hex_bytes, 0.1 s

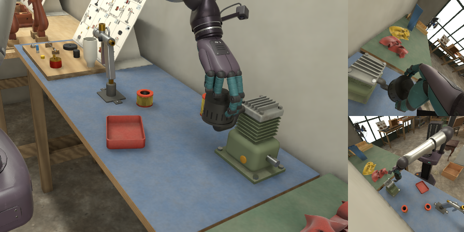R 130 337 701, 1 100 1, 44 1 -90, 76, tips 15 2 124, 24 92 125, 6 92 125, -10 40 66, -22 39 59. Camera 507, 4 48 88, 100 -8 0

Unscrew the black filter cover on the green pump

8008008007F77F799435F800800800800800800800800800800800800800800800
